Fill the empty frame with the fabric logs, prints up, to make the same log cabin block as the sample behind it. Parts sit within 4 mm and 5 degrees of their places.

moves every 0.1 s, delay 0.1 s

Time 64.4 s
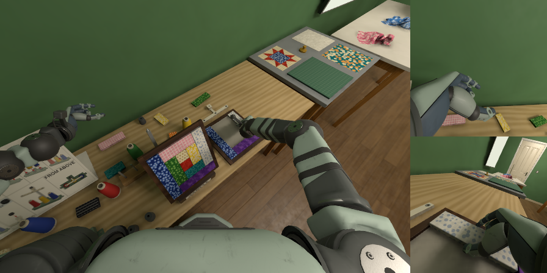C558 R554681389472583547579493561030t511509605i512564605m505538552r492536547e569592308 L405606344557547568577500436033t513492604i513429605m506464562r491467556e376579228 E500558

Rt501497500i500507500m500499503r500499502
Ri501508500m500499506r500499504
Rt502498500i501505500m500498506r500499504
Rt501501500i501501500m500500506r500499505
Rt500502500i500499500m500500504r500499504
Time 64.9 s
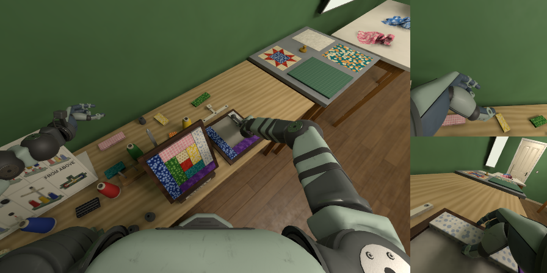C558 R555681389472583547579493560036t512505605i512571606m505537557r492535550e568592308 L405606344557547568577500436033t513492604i513429605m506464562r491467556e375579227 E500558

Rt500503500r500499503
R501498499m500500502r500500502 L500500499
R501494499t500501500 L497508501499501501500
R501489499 L493518503498501502500
R501484499 L488528506496502504500
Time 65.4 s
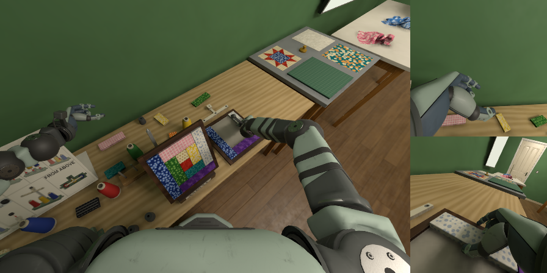C558 R554680389472583547579493560034t513507605i513571606m505536562r492534555e569591308 L404608344557548567576500435033t513492604i513429605m506464562r491467556e375578228 E500558

R503480497 L484537508494503505500t500502500i500498500
R511476490504499503500 L482541509494503505500t500504500i500495500
R519474481507498507500 L482541509495503505500t500504500
R523474476510498510500 L483539509495504505500
R524475475513499511500 L483540509495504505500
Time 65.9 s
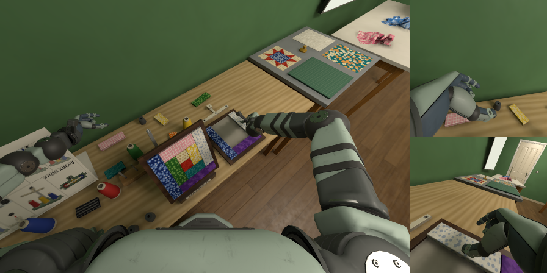C558 R558671386469581550579492561033t513507605i513571606m505536562r492534555e581580307 L396626348556557560573500432037t513495605i512426605m506464562r491467556e375576237 E500558

R524473474513499511500 L482541509496504505500t500501500
R524471474511498510500e532482481 L482541509496504506500
R526469473507498508500 L482540509494504507500
R528466472503499505500 L483540509491503509500
R528464472501499503500 L484538510490503511500
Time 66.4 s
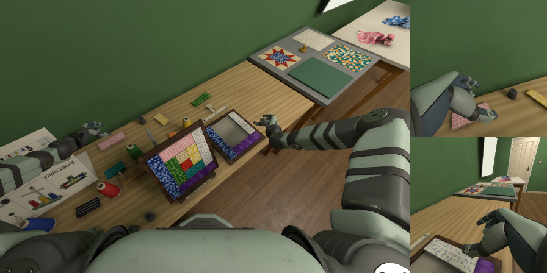C558 R571654371453561564578495562033t513507605i513571606m505536562r492534555e600568297 L385652354554569548567500425040t513497604i512424605m506464562r491467556e377576256 E500558

R528465472501498503500 L485536509491503512500
R528466472502498503500 L488530507494502509500
R528466471503499504500 L490522505496501505500
R528467471505499505500 L495511502
R527469471506499506500
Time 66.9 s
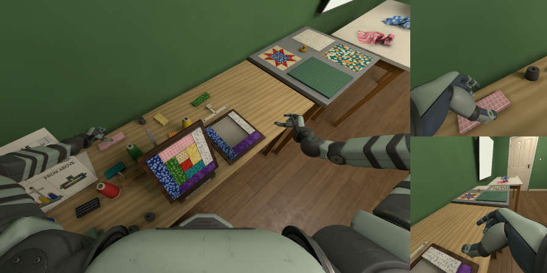C558 R586635356448556565577498563033t513507605i513571606m505536562r492534555e616555276 L377670358543583535563500422040t513497604i512424605m506464562r491467556e384582272 E500558

R522476475505499505500
R517484482503499504500 L500498499500500501500
R510493491
R504498497501500500500
hold
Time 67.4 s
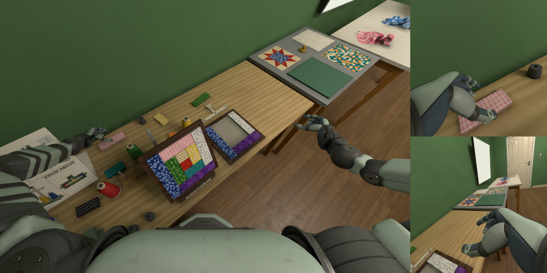C558 R596624346443547567576500565033t513507605i513571606m505536562r492534555e622550259 L376671359542584534563500422040t513497604i512424605m506464562r491467556e384583274 E500558

hold
hold
hold
R500499499
hold
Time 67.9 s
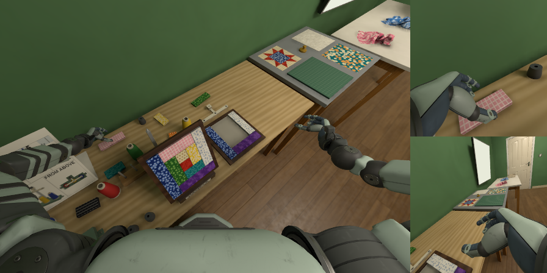C558 R596624346443547568576500565033t513507605i513571606m505536562r492534555e623550259 L376671359542584534563500422040t513497604i512424605m506464562r491467556e384583274 E500558

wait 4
L500499498
hold
hold
hold
L502510501
L504521503
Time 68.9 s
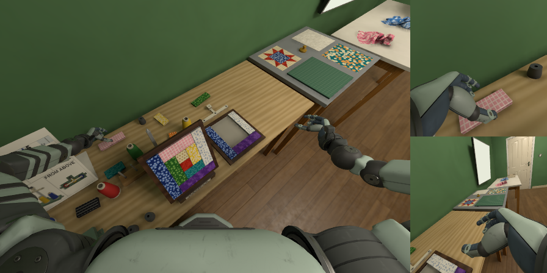C558 R596624346443547568576500565033t513507605i513571606m505536562r492534555e623550259 L376671358542584534563500422040t513497604i512424605m506464562r491467556e384582273 E500558

L505524503
L503521501t500499500i500501500
L502515500t500495500i500505500
L502509500t500492500i500508500
L501504499t500489500i500510500
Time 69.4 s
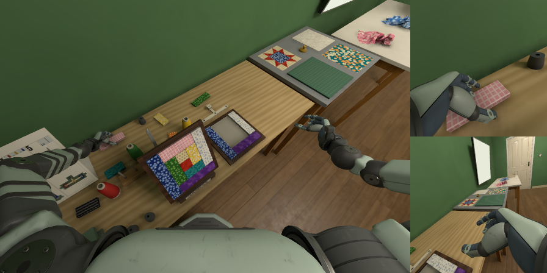C558 R596624346443547568576500565033t513507605i513571606m505536562r492534555e623550258 L377682360542584534563500422040t513497604i512425605m506464562r491467556e390592278 E500558

Lt500499500i500501500
Lt500493499i501508499m500500499r500500499
Lt500498500i500505500m500499500
Lt500489499i501513498m500500498r500500498
Lt501481497i502519496m500500497r500500497
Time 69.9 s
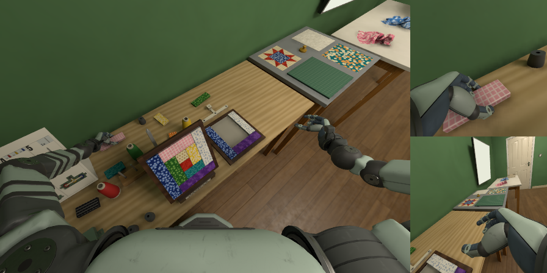C558 R596624346443547568576500565033t513507605i513571606m505536562r492534555e623550259 L378684360542584534563500422027t513488604i513435605m506463562r491466555e390593279 E500558

Lt501479496i502520495
Lt502477495i503521495m500500497r500500498
L500498499m500500497r500500498
L500494499r500500498
L500489499i501522495m500500497r500500498
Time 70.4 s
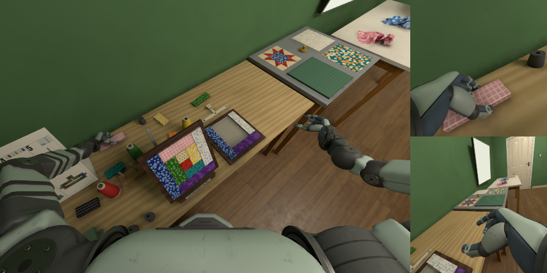C558 R596624346443547568576500565033t513507605i513571606m505536562r492534555e623550259 L378683360542584534563500422025t513487604i514436605m506464557r491466551e390593279 E500558

L500484499
L501479499m500500498r500499498
L500469499t502480496i503521495m500499498e487477488
L500461499t502482497i503519496r500499498
L501463499t501484497i502517496
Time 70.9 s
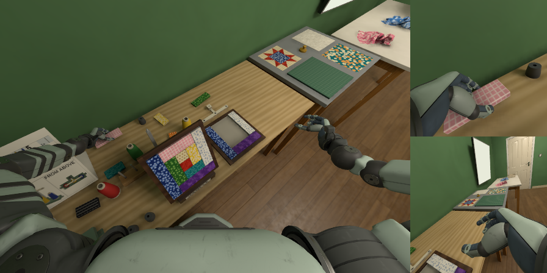C558 R596624346443547568576500565033t513507605i513571606m505536562r492534555e623550259 L378673360542584534563500422025t513487604i512436605m506463554r491466549e386584275 E500558

L501472499i502516497r500499499
L500485499t501485497
Lr500499499
Lt501483497
Lt501481497i502518496
